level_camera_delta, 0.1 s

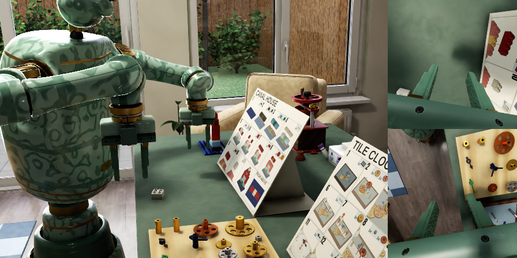R -149 350 898, -2 100 0, 98 1 18, 48. L -3 448 1379, 0 100 1, 100 0 -4, 48. Base. Camera 560, -1 27 96, 100 4 0

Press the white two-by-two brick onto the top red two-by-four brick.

R500500500500500500500 L467511460500503500500 B500500500
